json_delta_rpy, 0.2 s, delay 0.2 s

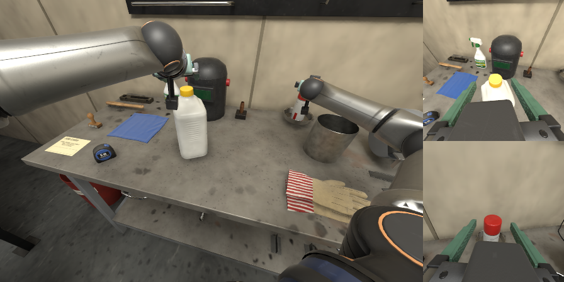R 486 -741 1132, 49 -83 -27, -86 -51 0, 79. L 578 -204 1228, 78 -39 -49, -42 -91 5, 80. Camera 114 -42 1391, 66 -38 -64, -50 -87 0

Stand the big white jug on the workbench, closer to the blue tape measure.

{"left": {"position": {"x": 14.2, "y": -10.1, "z": -6.7}, "rotation": {"roll": -1.3, "pitch": -4.7, "yaw": -1.9}}}
